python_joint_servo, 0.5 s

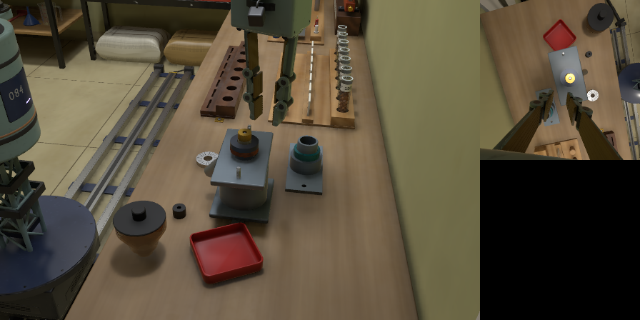R joints 18 45 85 0 49 -88, 868 -272 199, 1 0 -100, -94 35 -1, 36. Torso joints 164. Camera 940 -1075 637, -13 81 -57, 99 16 1
arm.servo_j([0.316, 0.777, 1.490, 0.009, 0.863, -1.532])
arm.gripper.move(0.036)
torso.move(0.164)

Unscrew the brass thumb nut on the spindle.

arm.servo_j([0.373, 0.764, 1.541, 0.000, 0.842, -1.326])
